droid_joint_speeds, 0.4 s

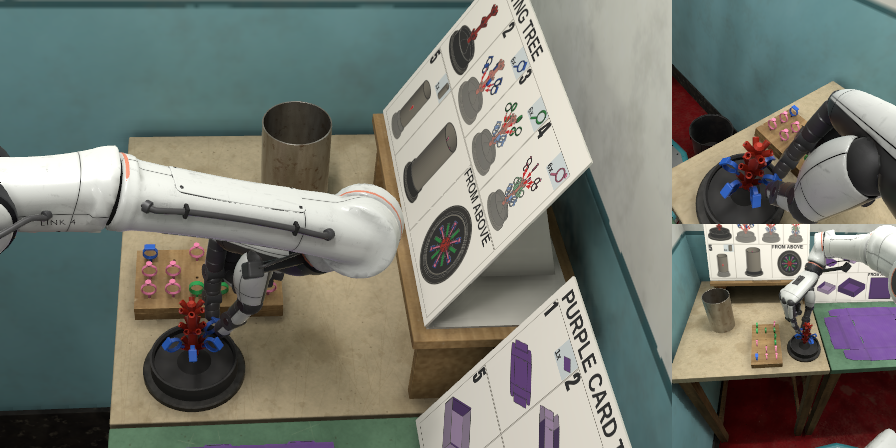R joints 20 42 69 -9 121 -147, 591 -82 86, -31 6 -95, 6 100 5, 0, tips 21 53 176, 23 79 178, 9 64 89, -15 61 79, -31 60 72. Torso joints 455. Base. Camera 134 -906 1157, 44 57 -69, 83 -56 6

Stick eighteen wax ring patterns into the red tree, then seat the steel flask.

[0.00, -0.01, 0.02, 0.01, -0.01, 0.00, 1.00, 0.000, 0.000, 0.000, 0.000, 0.000, 0.000, 0.000, 0.000, 0.000, 0.000, 0.000, 0.000, 0.000, 0.000, 0.000, 0.000, 0.000, 0.000, 0.000]
